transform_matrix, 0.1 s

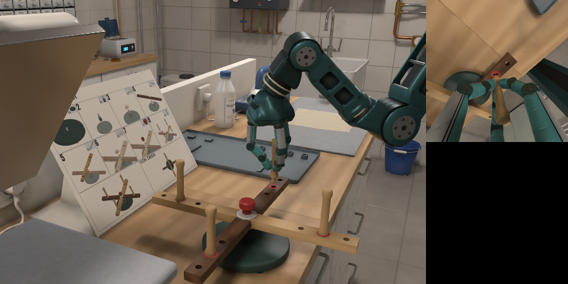R 295 354 126, -11 -6 -99, -81 -58 12, 8, tips 0 -11 152, 11 7 152, -11 7 152. Base. Camera -286 1013 481, 72 -61 -33, -64 -77 1
matrix: 0.582 -0.805 -0.112 0.295 -0.813 -0.580 -0.057 0.354 -0.019 0.124 -0.992 0.126; gripper: 0.008; thumb: 0.000 -0.011 0.152; index: 0.011 0.007 0.152; middle: -0.011 0.007 0.152
base: 0.000 0.000 0.000

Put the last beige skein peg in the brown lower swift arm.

matrix: 0.582 -0.806 -0.111 0.293 -0.813 -0.580 -0.055 0.353 -0.020 0.122 -0.992 0.116; gripper: 0.000; thumb: 0.000 -0.001 0.147; index: -0.002 -0.001 0.144; middle: 0.001 -0.001 0.144
